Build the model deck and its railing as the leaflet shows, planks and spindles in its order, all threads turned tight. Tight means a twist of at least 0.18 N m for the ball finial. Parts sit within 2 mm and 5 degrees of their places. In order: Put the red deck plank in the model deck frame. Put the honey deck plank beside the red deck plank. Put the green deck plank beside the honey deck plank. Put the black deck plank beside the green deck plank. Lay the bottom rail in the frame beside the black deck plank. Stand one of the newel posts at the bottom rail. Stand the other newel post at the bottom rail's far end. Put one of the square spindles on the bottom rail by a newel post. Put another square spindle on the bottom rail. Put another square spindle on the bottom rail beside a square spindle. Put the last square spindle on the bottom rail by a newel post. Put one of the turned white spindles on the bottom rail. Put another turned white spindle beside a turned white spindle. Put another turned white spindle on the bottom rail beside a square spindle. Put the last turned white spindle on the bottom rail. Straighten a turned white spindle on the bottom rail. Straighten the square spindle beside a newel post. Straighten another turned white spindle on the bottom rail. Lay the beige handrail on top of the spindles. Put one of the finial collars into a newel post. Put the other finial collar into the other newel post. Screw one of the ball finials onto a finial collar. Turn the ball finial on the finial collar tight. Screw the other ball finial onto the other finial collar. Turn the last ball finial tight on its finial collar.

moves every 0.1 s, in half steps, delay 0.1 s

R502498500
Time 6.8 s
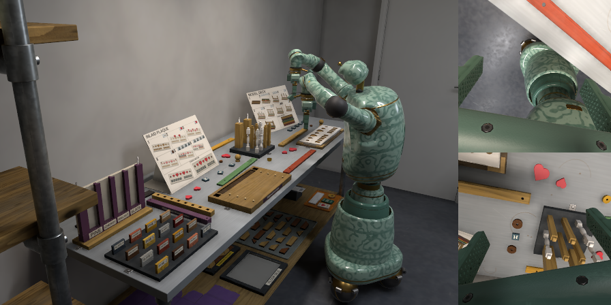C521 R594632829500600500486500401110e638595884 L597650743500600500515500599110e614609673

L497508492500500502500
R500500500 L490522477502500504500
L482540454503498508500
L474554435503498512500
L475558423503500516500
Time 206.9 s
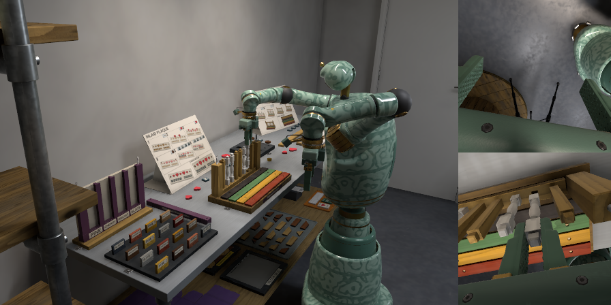C521 R523666716499600501553500585015e572618770 L566649565500600500529500596110e637582577

hold
hold
R500512502
R500526500
R502528500
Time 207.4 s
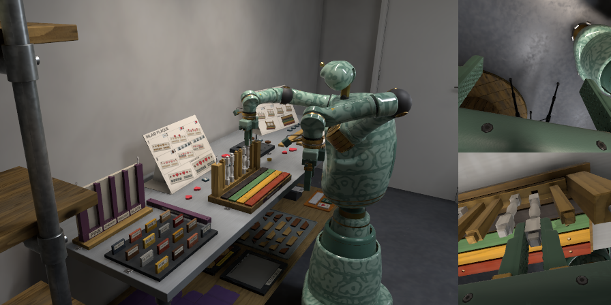C521 R523667716499600501552500585015e572618770 L566649565500600500529500596110e637582577

R502520500e500522504
R502518500
R500518500
R500512500
R500502500498500500500
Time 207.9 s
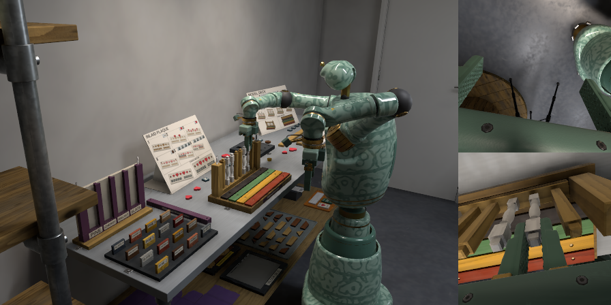C521 R523674716499600501553500585015e572624770 L566649565500600500529500596110e637582577

hold
hold
R500502500500500500511
hold
hold
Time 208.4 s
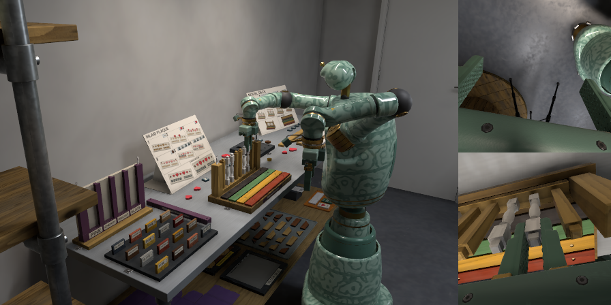C521 R523674716499600500553500585025e572624770 L566649565500600500529500596110e637582577

hold
hold
hold
R502480500
R502460500
R500440502500492500500
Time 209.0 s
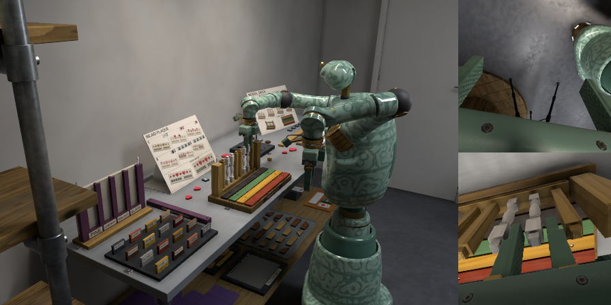C521 R523673716499600500553500585026e572623770 L566649565500600500529500596110e637582577

R498430504500478500510
R493442513500456500500
R490462527500436500500
R484478541500428500500
R480486548502426498500
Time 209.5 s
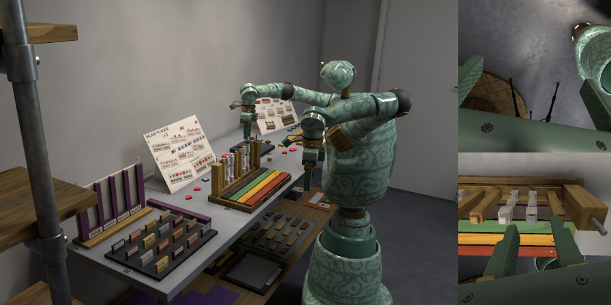C521 R522658719499600500524500597036e573612770 L566649564500600500529500596110e637582577

R477492552502426498500
R475496554500426500500
R475500558500428500500
R477500554500434500500
R484498541500448500500
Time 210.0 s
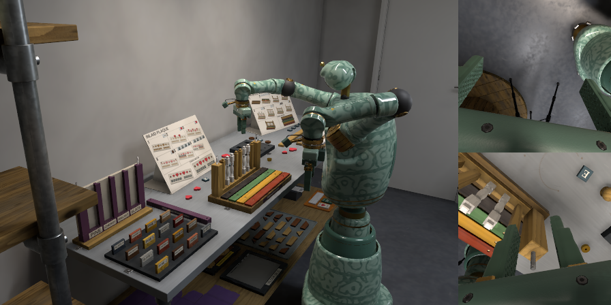C521 R515656734500600500456500590036e575608773 L566649565500600500529500596110e637582577

R490498527500466500500
R495498514500482500500
hold
hold
hold
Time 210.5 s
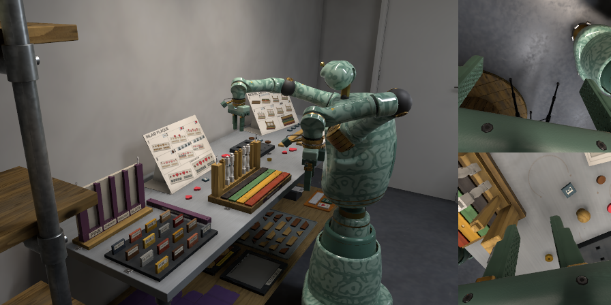C521 R512656740500600499432501573036e576608774 L566649565500600500529500596110e637582577

B499502505
B498507518
B496514535
B494521549
B492524558
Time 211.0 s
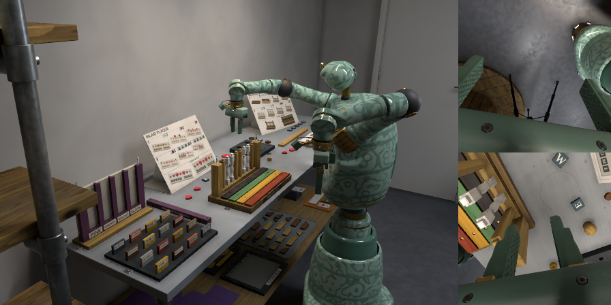C521 R508656726500600499427501568036e571608767 L575648555500600500522500598110e643582573

B492524558
B493522553
B495517541
B497510523
hold
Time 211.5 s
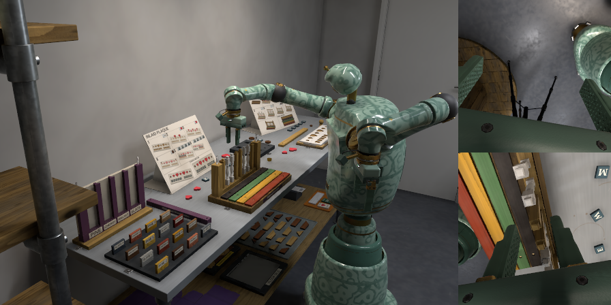C521 R504656686500600500415500553036e558608737 L602649530499600501503499600110e666582562

hold
hold
hold
hold
hold
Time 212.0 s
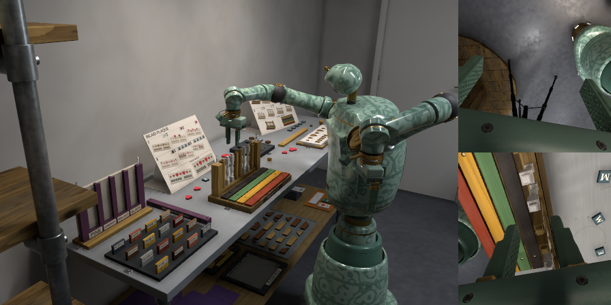C521 R504656685500600500415500553036e557608735 L602649530500600500503500600110e668582561

hold
R499510506496500504500
R499518508491502505500
R499520508492502503500
R502520504
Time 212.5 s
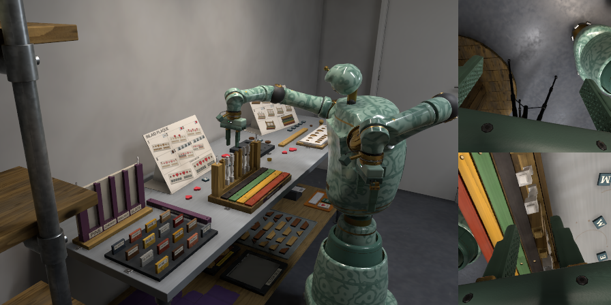C521 R504659687498600496416501554036e557610739 L602649530500600500503500600110e668582561

R502512500
hold
R500500500
hold
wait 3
R502498498
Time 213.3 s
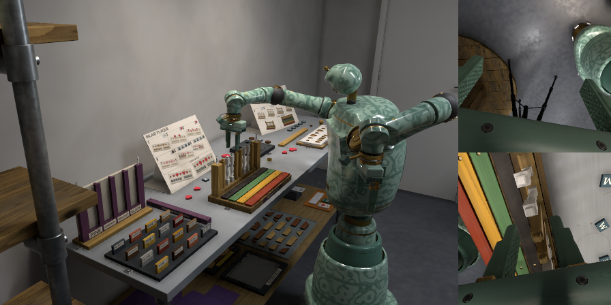C521 R504661687498600495416501554036e556612741 L602649530500600500503500600110e668582561

hold
hold
hold
R499512494502498500500
R495524490504498498500
R495532488504498498500
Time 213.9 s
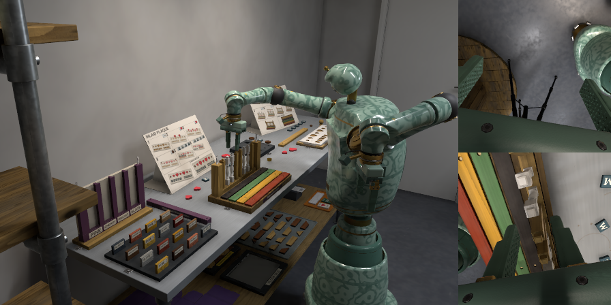C521 R504662686498600495415501553036e556612740 L602649531500600500503500600110e668582561

R497534492
R500530496502500500500
R502528498
R500524498
R500520500
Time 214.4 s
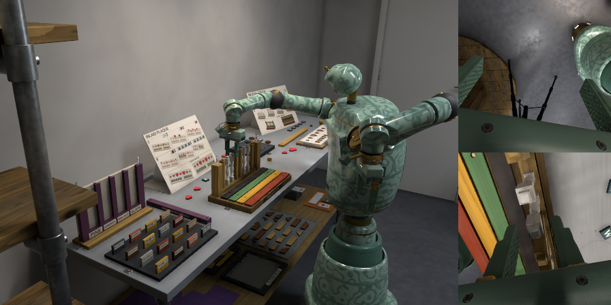C521 R503671684499600498415500553036e555616736 L602649530500600500503500600110e668582561

R500512502
hold
R502498500
R502498498500500500473
hold
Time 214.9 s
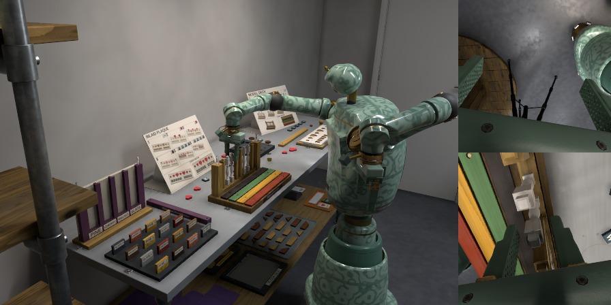C521 R503674684499600498415500553036e555618737 L602649530500600500503500600110e668582561

hold
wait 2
R500498502500500500493
hold
hold
R502500500
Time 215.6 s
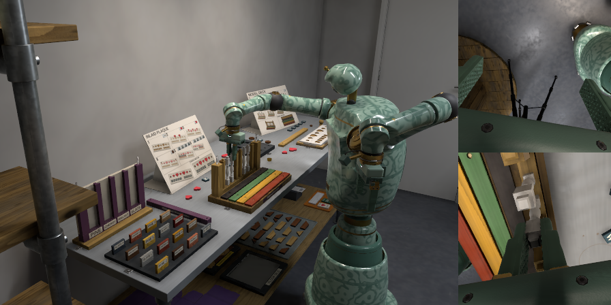C521 R503674684499600498415500553015e555618737 L602649530500600500503500600110e668582561

hold
hold
R500500498502500500500
R498500496504500498500
R498500496
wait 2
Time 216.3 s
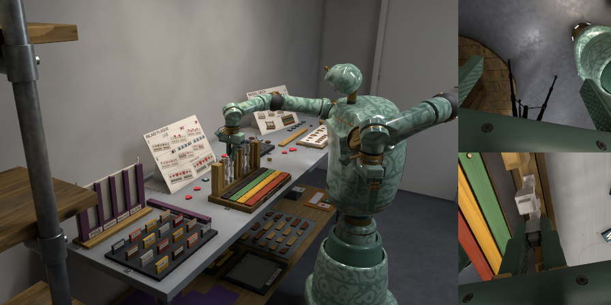C521 R503674683500600500415500553015e555618734 L602649530500600500503500600110e668582561

R502500500500500500511
hold
hold
hold
hold
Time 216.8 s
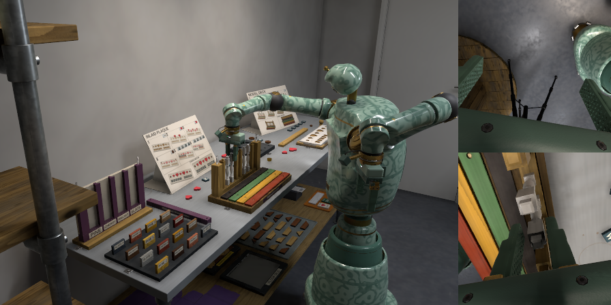C521 R503674683500600500415500553026e555618734 L602649530500600500503500600110e668582561

hold
hold
hold
hold
R500478500
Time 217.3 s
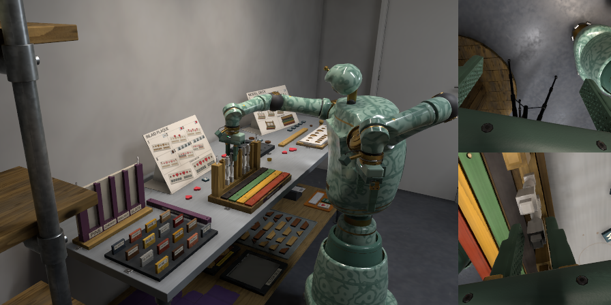C521 R503674683500600500415500553026e555618734 L602649530500600500503500600110e668582561

R500452502
R505428510
R516416524500500502510
R534432549498502502500
R548460575
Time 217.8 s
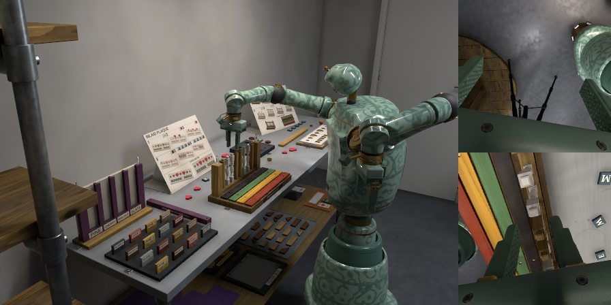C521 R505658687498600500415499553036e557609737 L602649530500600500503500600110e668582561

R556480589496500500500
R558492592496500500500
R560498592496502500500
R560504592
R560512590498500500500
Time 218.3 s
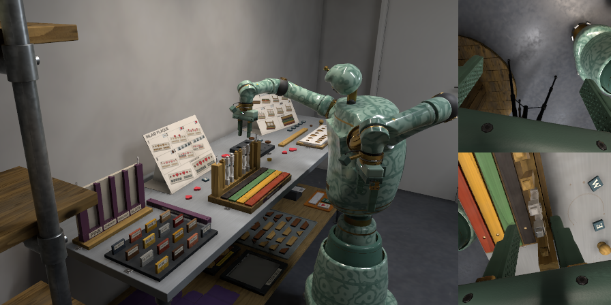C521 R520654711497600496416499554036e566606766 L602649530500600500503500600110e668582561

R555520581498500500500
R537530556
R518534528
R507524509500500498500
hold
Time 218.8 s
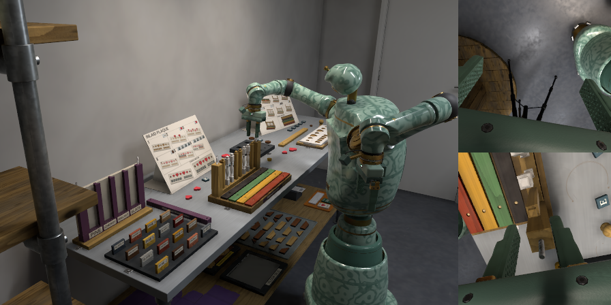C521 R529661726496600495416500554036e578611784 L602649530500600500503500600110e668582561

hold
hold
R496518496502500498500
R493538489504498498500
R495544490504498498500
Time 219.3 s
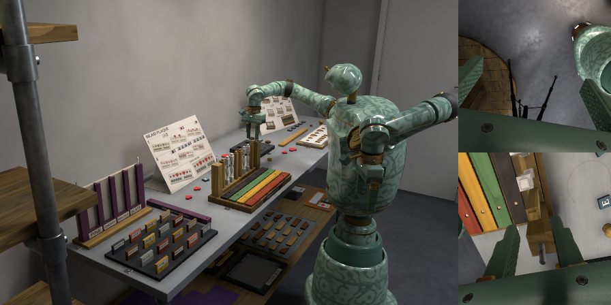C521 R529664726497600496416500554036e577612784 L602649530500600500503500600110e668582561

R498540496
R500534498
R500530500
R502518500
hold
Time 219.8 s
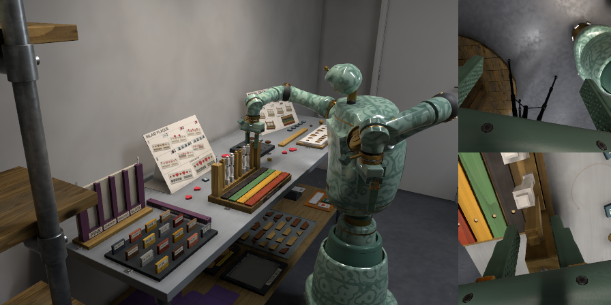C521 R528674725498600498415500553036e575617782 L602649530500600500503500600110e668582561

hold
R500498500500500500473
hold
hold
hold
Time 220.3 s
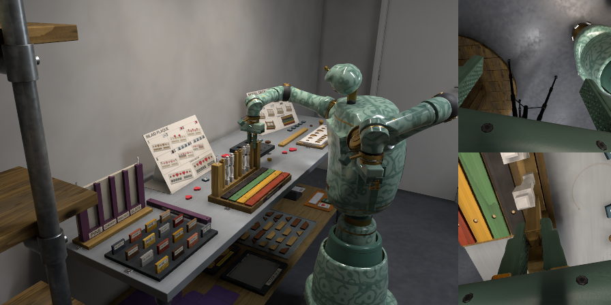C521 R528674725498600498415500553015e575617782 L602649530500600500503500600110e668582561

hold
R500498500500500500493
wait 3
R500500496502500498500
R499502494504500496500
hold
hold
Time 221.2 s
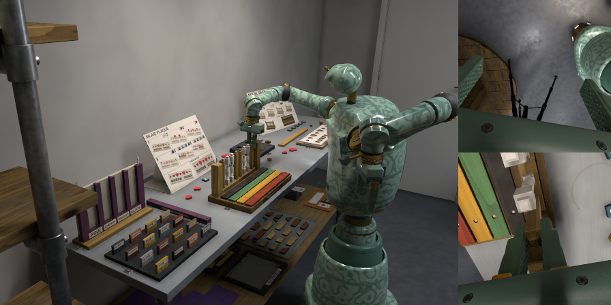C521 R528674724499600500415500553015e573616781 L602649531500600500503500600110e668582561

R500500500500500500500
hold
hold
R500500500500500500511
hold
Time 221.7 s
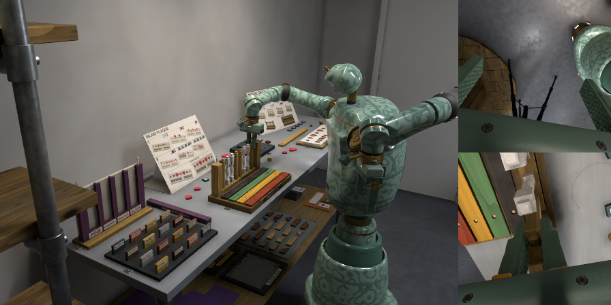C521 R528674724500600500415500553015e573616780 L602649530500600500503500600110e668582561

hold
hold
hold
hold
hold
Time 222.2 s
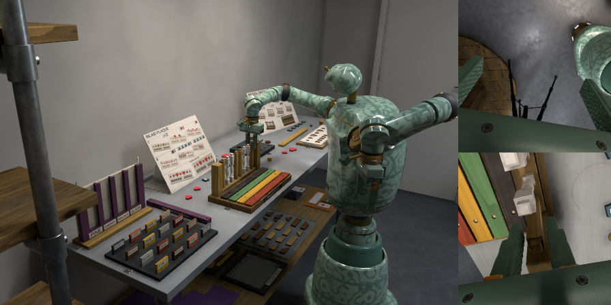C521 R528674724500600500415500553026e573616780 L602649530500600500503500600110e668582561

hold
hold
hold
hold
R502484500
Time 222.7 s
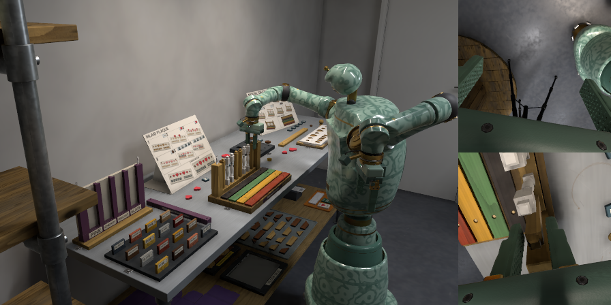C521 R528674724500600500415500553026e573616780 L602649530500600500503500600110e668582561

R502466500
R500446500
R496434496500500500510
R486440477498502504500
R479460460495502506500
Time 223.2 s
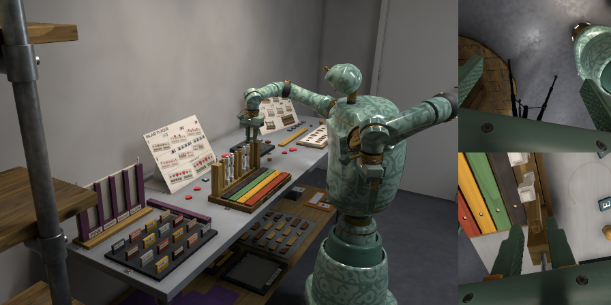C521 R527664724500600500415500553034e574611779 L602649530500600500503500600110e668582561

R483492468496502504500
R493514487
R498514498
hold
R500500500
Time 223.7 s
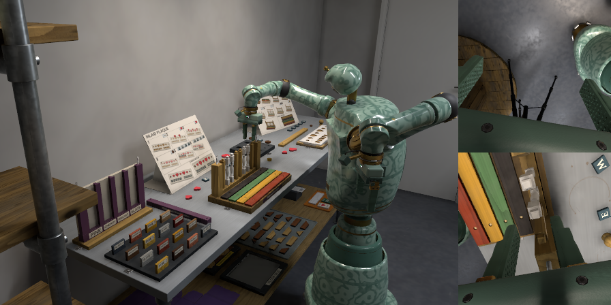C521 R524661717497600497416499554036e571610775 L602649531500600500503500600110e668582561

R502500500
R502502500
R498518498502498498500
R494536495505496494500
R494542495
